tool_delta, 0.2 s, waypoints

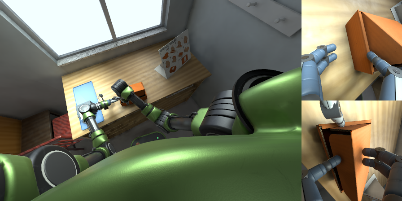R -209 741 384, -19 83 53, -27 -56 78, 41, tips 0 -30 129, 12 28 131, -12 28 131. L -312 799 366, 37 69 62, 88 -47 0, 66, tips 0 42 146, 12 -41 146, -12 -40 147. Base. Camera 1645, 0 91 41, 100 0 0

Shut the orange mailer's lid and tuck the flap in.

R500502503500500500499t500501500i500500500m500500500 L494497507503499501485t500488500i500500500m500500500 B500500500
